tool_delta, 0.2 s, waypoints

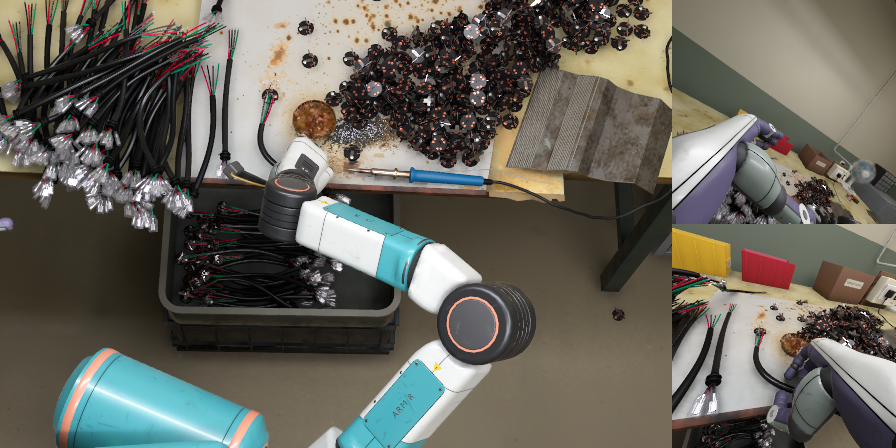R -55 1554 716, -32 92 21, 55 0 84, 4, tips 18 31 104, 18 64 105, 6 36 87, -8 31 78, -18 32 70. L -392 1253 562, 96 16 22, 19 18 -97, 93, tips 15 10 122, 21 -103 119, 4 -105 123, -13 -106 119, -28 -101 98. Camera 2314, 2 93 37, 100 -2 0

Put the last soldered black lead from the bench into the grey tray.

R500500501500500500499t500501500i500500500m500500501r500500500l501500500 L500500500
